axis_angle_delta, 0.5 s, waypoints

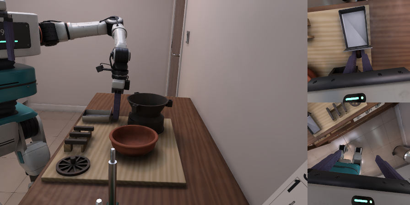R 283 -114 298, 0 0 -100, 0 -100 0, 128. L 431 290 38, -5 -4 -100, -62 78 0, 18. Base. Camera 1084 -424 436, -51 79 -32, 83 56 7

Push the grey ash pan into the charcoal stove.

right position: 0.0 0.0 0.0
left position: -1.4 -2.1 5.0; rotation: 0.00 0.01 1.00 43.4; gripper: 0.0
base: 0.0 0.0 0.0
